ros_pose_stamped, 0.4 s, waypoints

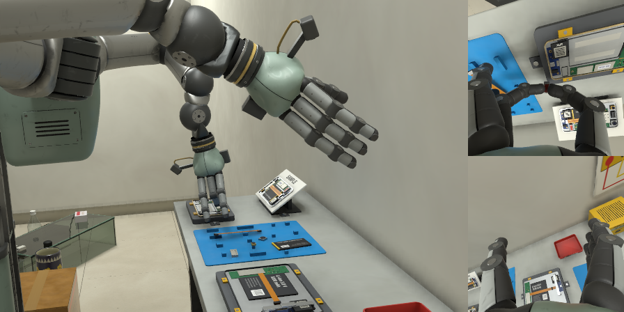R 440 -486 1189, 86 -9 -50, -29 -90 -33, 126, tips 0 -75 145, 23 74 147, 0 74 147, -23 74 147. L 421 151 898, 22 -4 -97, 38 92 5, 3, tips 0 12 129, 23 -86 141, 0 -9 131, -23 -87 141. Base. Camera 82 -1180 1298, 27 94 -20, 96 -28 -4
right_pose: {position: {x: 0.4403, y: -0.4856, z: 1.1889}, orientation: {x: -0.840, y: 0.211, z: -0.495, w: 0.070}}
right_gripper: {position: 0.1261}
right_thumb: {thumb_x: 0.0000, thumb_y: -0.0753, thumb_z: 0.1451}
right_index: {index_x: 0.0230, index_y: 0.0736, index_z: 0.1467}
right_middle: {middle_x: 0.0000, middle_y: 0.0736, middle_z: 0.1467}
right_ring: {ring_x: -0.0230, ring_y: 0.0736, ring_z: 0.1467}
left_pose: {position: {x: 0.4212, y: 0.1513, z: 0.8980}, orientation: {x: 0.195, y: 0.974, z: 0.002, w: 0.113}}
left_gripper: {position: 0.0030}
left_thumb: {thumb_x: 0.0000, thumb_y: 0.0115, thumb_z: 0.1292}
left_index: {index_x: 0.0230, index_y: -0.0864, index_z: 0.1409}
left_middle: {middle_x: 0.0000, middle_y: -0.0092, middle_z: 0.1308}
left_ring: {ring_x: -0.0230, ring_y: -0.0866, ring_z: 0.1407}
base: {forward: 0.0000, left: 0.0000, turn_left: 0.000}

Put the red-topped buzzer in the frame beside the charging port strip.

right_pose: {position: {x: 0.4405, y: -0.4858, z: 1.1886}, orientation: {x: -0.840, y: 0.211, z: -0.495, w: 0.069}}
left_pose: {position: {x: 0.4260, y: 0.1848, z: 0.8832}, orientation: {x: 0.062, y: 0.998, z: 0.006, w: -0.004}}
left_gripper: {position: 0.0000}
left_thumb: {thumb_x: 0.0000, thumb_y: 0.0090, thumb_z: 0.1275}
left_index: {index_x: 0.0230, index_y: -0.0863, index_z: 0.1410}
left_middle: {middle_x: 0.0000, middle_y: -0.0049, middle_z: 0.1286}
left_ring: {ring_x: -0.0230, ring_y: -0.0873, ring_z: 0.1403}
base: {forward: 0.0000, left: 0.0001, turn_left: 0.000}
